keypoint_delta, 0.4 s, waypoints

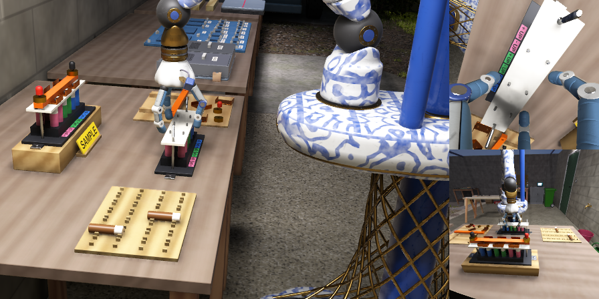R -89 473 1282, 4 100 1, -99 4 10, 81, tips 0 -48 149, 42 23 147, -42 24 147. Base. Camera 557, 2 39 92, 100 -5 0

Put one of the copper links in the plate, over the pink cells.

R506443527513499499487500502t500494498i505503500m495503499 B500500500
